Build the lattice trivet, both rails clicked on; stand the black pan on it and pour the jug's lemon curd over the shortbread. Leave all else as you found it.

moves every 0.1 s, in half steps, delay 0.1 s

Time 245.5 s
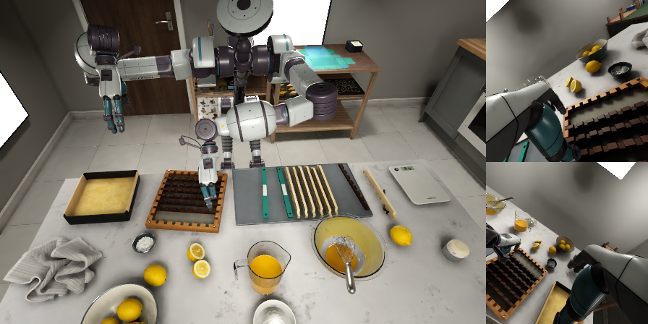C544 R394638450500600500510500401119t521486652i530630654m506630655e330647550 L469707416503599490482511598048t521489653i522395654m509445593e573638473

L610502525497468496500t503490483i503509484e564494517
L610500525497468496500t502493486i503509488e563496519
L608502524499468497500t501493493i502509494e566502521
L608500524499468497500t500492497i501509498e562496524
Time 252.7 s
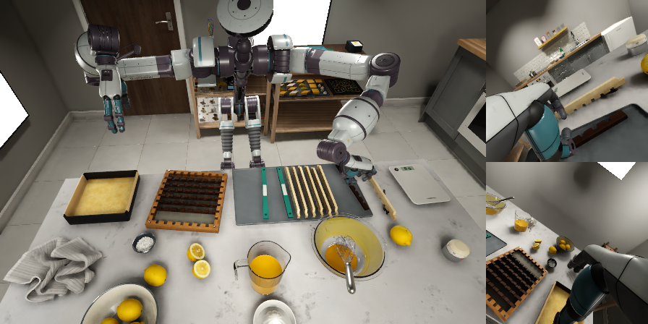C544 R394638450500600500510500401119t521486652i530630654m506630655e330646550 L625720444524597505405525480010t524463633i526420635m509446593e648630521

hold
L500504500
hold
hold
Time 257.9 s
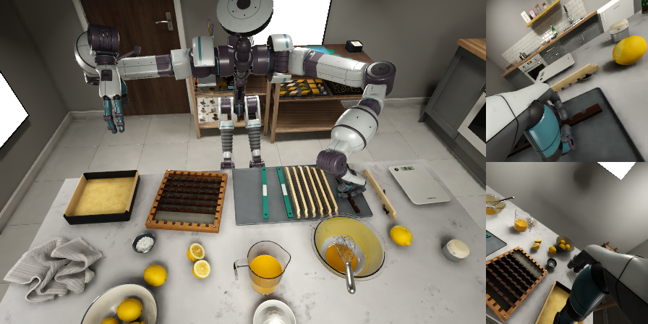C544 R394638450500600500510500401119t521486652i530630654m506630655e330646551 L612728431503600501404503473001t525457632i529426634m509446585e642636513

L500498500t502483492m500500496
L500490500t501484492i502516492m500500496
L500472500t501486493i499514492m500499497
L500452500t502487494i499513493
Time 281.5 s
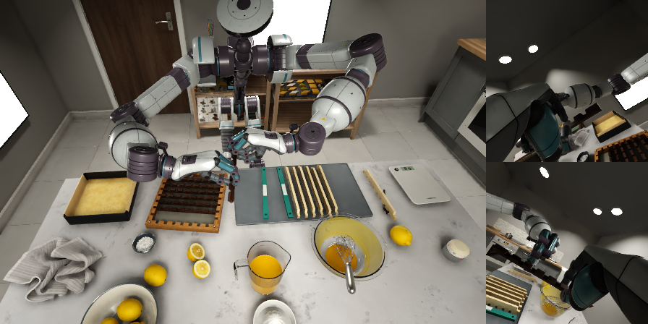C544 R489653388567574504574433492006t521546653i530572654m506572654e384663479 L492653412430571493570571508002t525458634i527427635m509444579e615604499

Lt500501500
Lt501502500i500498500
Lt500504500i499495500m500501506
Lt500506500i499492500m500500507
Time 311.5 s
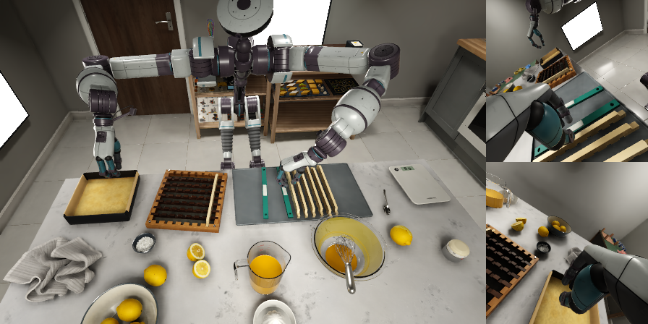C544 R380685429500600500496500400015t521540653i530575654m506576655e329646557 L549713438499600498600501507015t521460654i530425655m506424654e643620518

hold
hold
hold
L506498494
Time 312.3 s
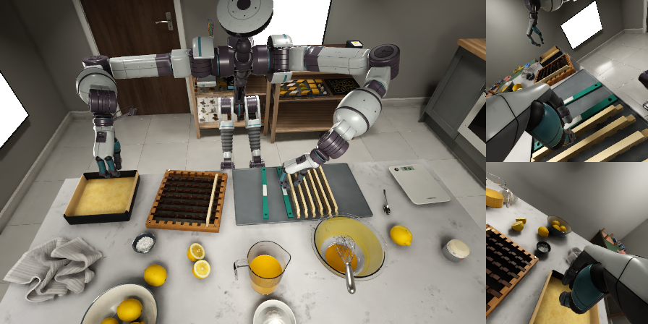C544 R380685429500600500496500400015t521540653i530575654m506576655e329646557 L551714437501600499600500507015t521460654i530425655m506424654e643621518

L500520500
L498518499
L496514500
L497508501
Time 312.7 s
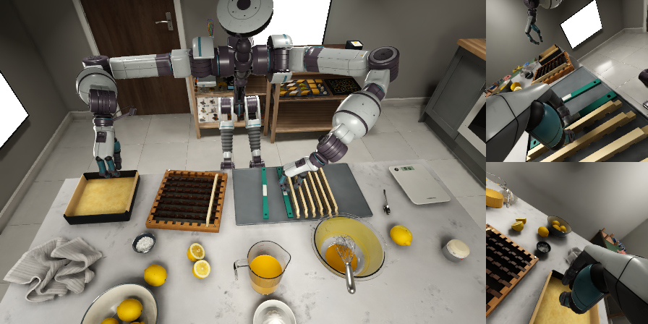C544 R380685429500600500496500400015t521540653i530575654m506576655e329646557 L551718437501600499600499507015t521460654i530425655m506424654e643623517

L499504502
L500502500
hold
hold
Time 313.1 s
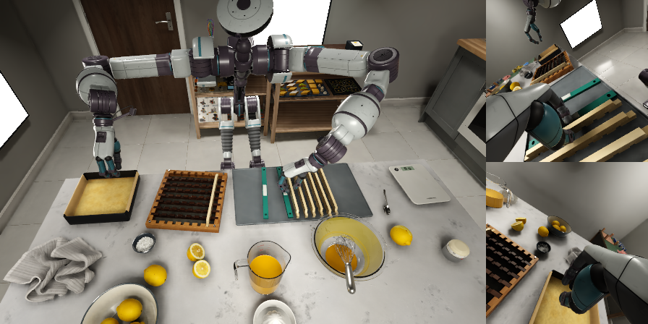C544 R380685429500600500496500400015t521540653i530575654m506576655e329646557 L551719437501600499600499507015t521460654i530425655m506424654e643623517

hold
L502500501t500495500i500504500m500503501
Lt500494500i500505500m500504501
L503500499i500505500m500505500
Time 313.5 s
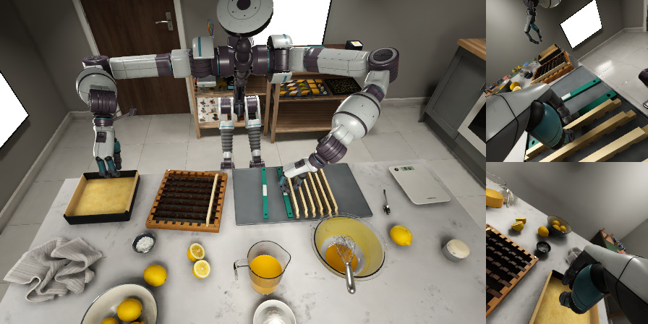C544 R380685429500600500496500400015t521540653i530575654m506576655e329646557 L551719437501600499600499507011t521457654i530427655m506426655e643623517

L503498499t500495498i500503499m500502499
L500488500t501490496i499506497m500502498
L500476500t501488496i499507497m500502498e498484503
L500454500e500474509
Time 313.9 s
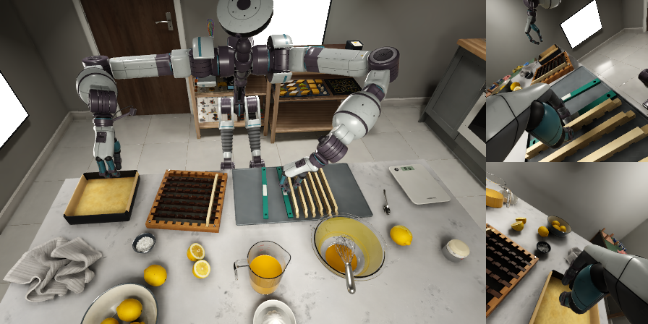C544 R380685429500600500496500400015t521540653i530575654m506576655e329646557 L551718437501600499600499507006t521454653i530429654m506428654e643623517

L497440501t502485495i500510497m500505498e500470512
L488440498t502484495
L474456497i500511496
L451476493499502502500t502485495i500510496m501505498
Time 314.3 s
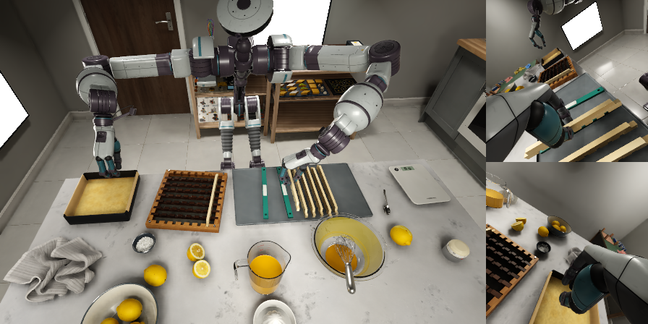C544 R380685430500600500496500400015t521540653i530575654m506576655e329646557 L550706437501600498600500507005t521454653i530429655m505428654e643617519

L431492489499504502500
L411500487499504502500t502487496i499509497m501504498
L398500486499506502500
L391500485499506502500
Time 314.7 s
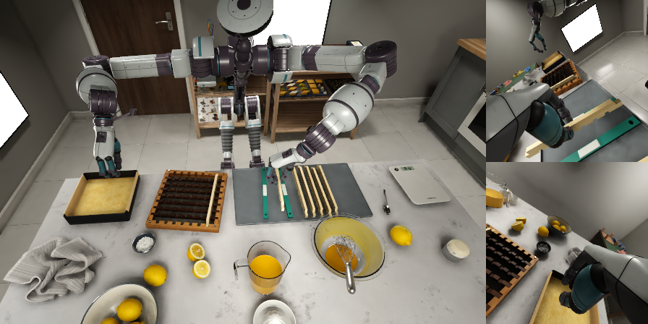C544 R380685429500600500496500400015t521540653i530575654m506576655e329646557 L536704435500600498600501505005t521454653i530429654m506428654e635615512

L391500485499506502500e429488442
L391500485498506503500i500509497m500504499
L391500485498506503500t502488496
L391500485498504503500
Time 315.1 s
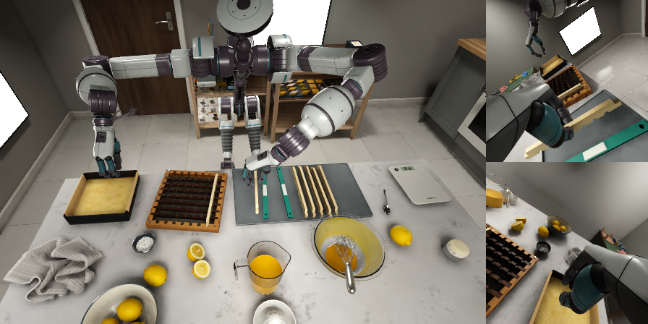C544 R380685429500600500496500400015t521540653i530575654m506576655e329646557 L510704431498600498600502500005t521454653i530429654m506428654e620613499

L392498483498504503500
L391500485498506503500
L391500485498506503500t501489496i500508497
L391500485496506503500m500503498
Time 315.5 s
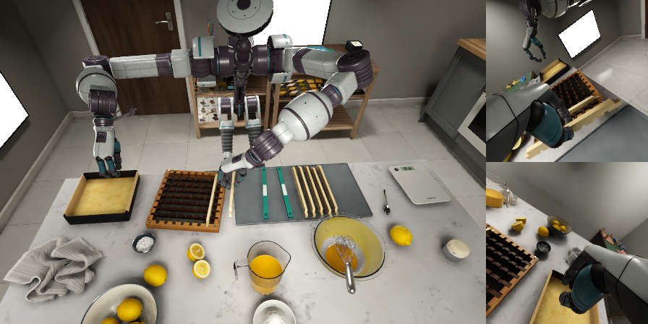C544 R380685429500600501496501400015t521540653i530575654m506576655e329646557 L487704428496600497600504496005t521454653i530429654m506428654e603614488

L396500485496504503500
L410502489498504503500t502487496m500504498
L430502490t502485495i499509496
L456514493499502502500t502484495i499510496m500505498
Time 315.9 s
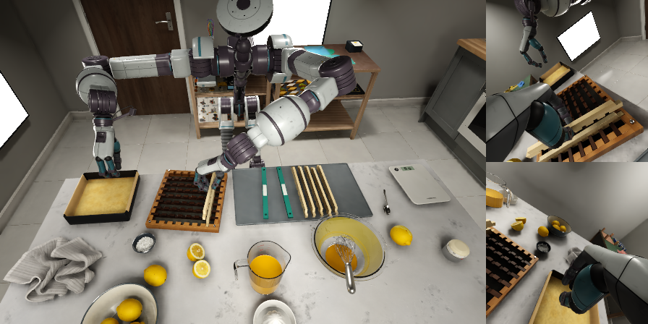C544 R380685429500600501496501400015t521540653i530575654m506576655e329646557 L465705425495600496600505492005t521454653i530429654m506428654e586616480

L475524495
L490526497t502483494i500512496
L498520499
L502512501t502484495
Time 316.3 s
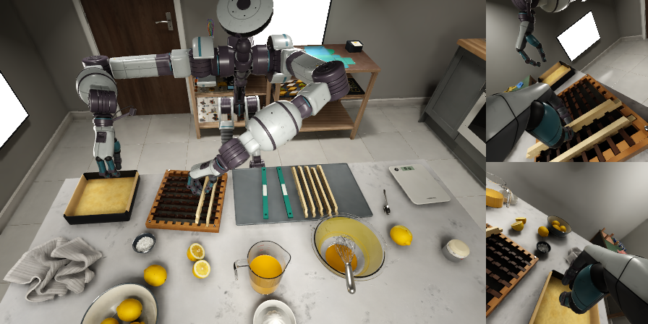C544 R380685429500600500496500400015t521540653i530575654m506576655e329646557 L460709424494600496599505491005t521453653i530429654m506428654e579620478

Li500511496
L500500500
hold
Lt502486495i499510496
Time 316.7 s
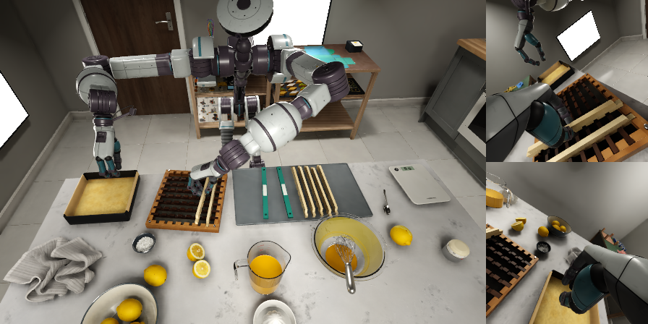C544 R380685429500600500496500400015t521540653i530575654m506576655e329646557 L460710424494600496599506491005t521454653i530429654m506428654e579620477

L502500501497496501500t502487496i499509497
L501500503497494501500
L501500503497496501500m500504499
L500504500
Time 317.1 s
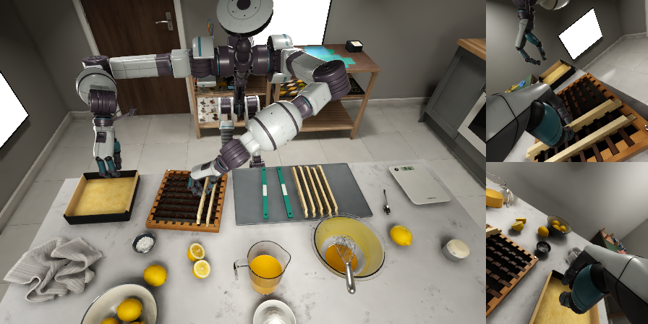C544 R380685429500600500496500400015t521540653i530575654m506576655e329646557 L460710425494600495600506494005t521454653i530429654m506428654e580619478

L501508498t502488496
L500512500i500509497
L501510503t501489496i500508497
L502510505
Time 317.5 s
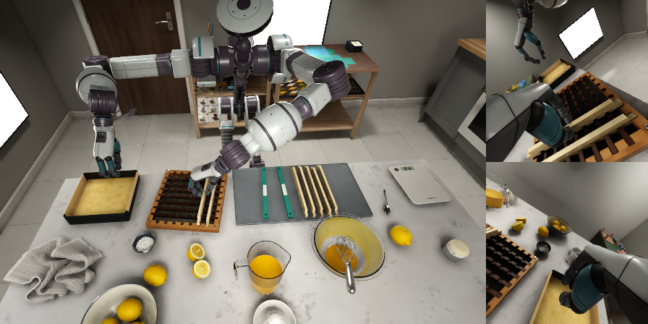C544 R380685429500600500496500400015t521540653i530575654m506576655e329646557 L460712424494600494600506494005t521454653i530429654m506428655e580620478

L501510503503500499500t501489497
L500514500505500498500i499508497
L498518499505500498500t502487496
L499518497504500500500
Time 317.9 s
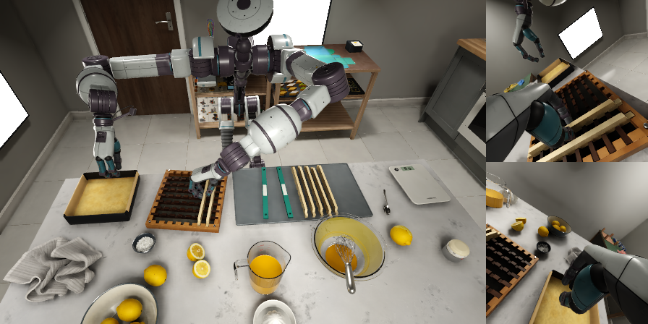C544 R380685429500600500496500400015t521540653i530575654m506576655e329646557 L461715425494600496600505494005t521454653i530429654m506428655e579621477

Lt502488496
L500502500
hold
hold
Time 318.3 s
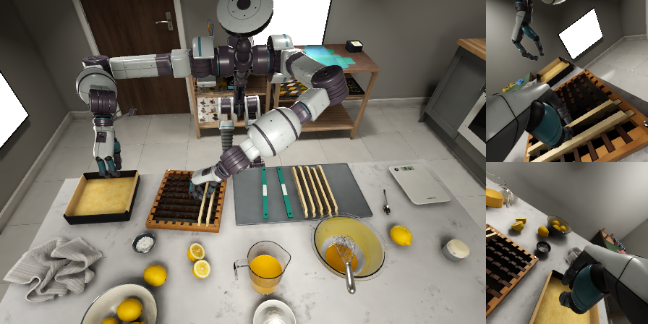C544 R380685429500600500496500400015t521540653i530575654m506576655e329646557 L461717425494600498600506494005t521454653i530429654m506428655e579624477

Lt502492498i500506498m500503499
Lt501497499i500502499m500501499
Lt500501500i500499500m500499500
hold
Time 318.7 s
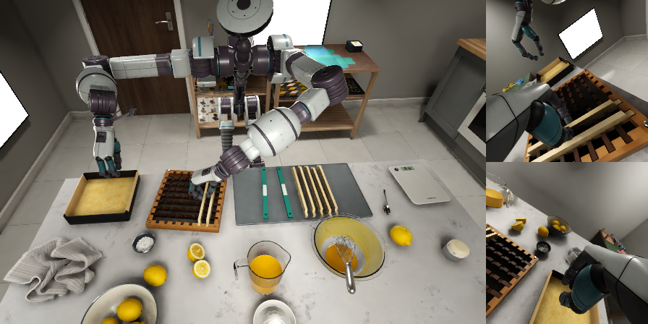C544 R380685429500600500496500400015t521540653i530575654m506576655e329646557 L461717425494600498600506494007t521455653i530428654m506427655e579624477

Lt500501500i500499500m500499500
Li500499500m500499500
Lt500503500i500497500m500497500
Li500498500
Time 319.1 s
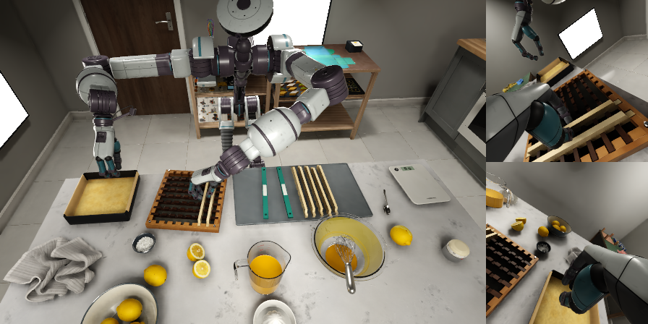C544 R380685429500600500496500400015t521540653i530575654m506576655e329646557 L460717425494600498600506494009t521456653i530427654m506426655e579624477

Lt500503500i500499500m500499500
Lt500503500i500501500
hold
L500490500t500503500
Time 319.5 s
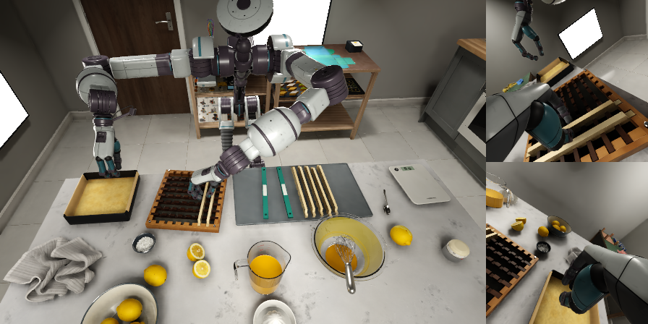C544 R380685429500600500496500400015t521540653i530575654m506576655e329646557 L460716425494600498600506494012t521457652i530426654m506424655e579624477

L502478501
L504464500
L511456501
L528466504500498500500t501500501i500499500
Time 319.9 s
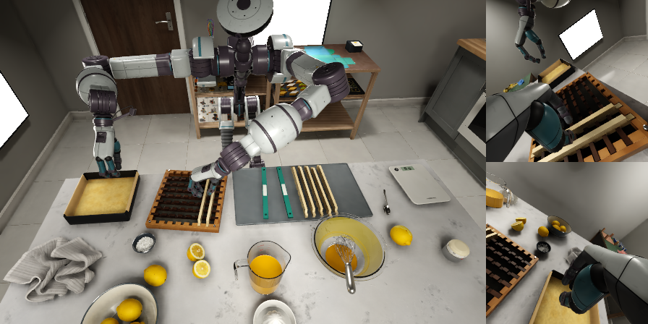C544 R380685429500600500496500400015t521540653i530575654m506576655e329646557 L461711425494600498600506495014t521460653i530426654m506424655e580621477

L547482506
L573494509501498498500i500499500
L592498512501496498500
L604500515501496498500
